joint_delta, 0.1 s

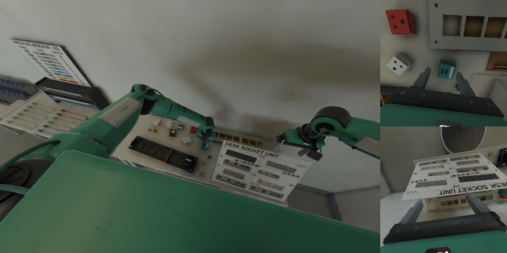R joints 86 70 -100 125 -99 80 -125, 450 -333 343, -1 0 -100, 0 100 0, 110. L joints 71 9 -121 73 79 -54 -117, 552 20 65, -1 0 -100, -16 -99 0, 66. Torso joints 876. Base. Head 14 55. Camera 126 15 856, 55 14 -82, 24 -97 0

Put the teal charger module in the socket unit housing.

R500500500500500500499500 L496500500497496505500500 B500500500
